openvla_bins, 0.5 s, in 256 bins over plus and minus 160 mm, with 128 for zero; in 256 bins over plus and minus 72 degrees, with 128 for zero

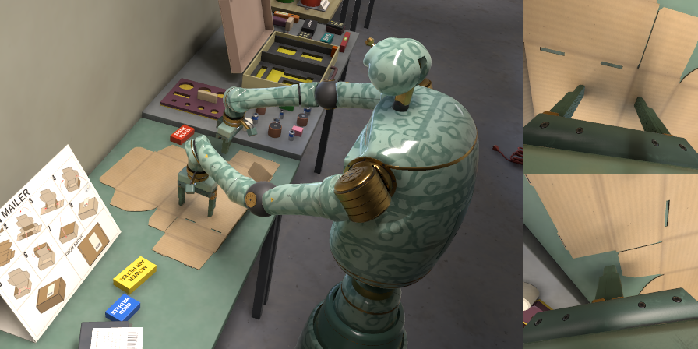R -123 -85 2194, -22 73 65, -43 52 -74, 0. L -199 97 1974, -11 79 60, -90 -34 27, 90. Base. Camera 2115, 11 -79 -61

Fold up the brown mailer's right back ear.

126 138 136 128 128 128 0 128 128 128 128 128 128 209 128 128 128
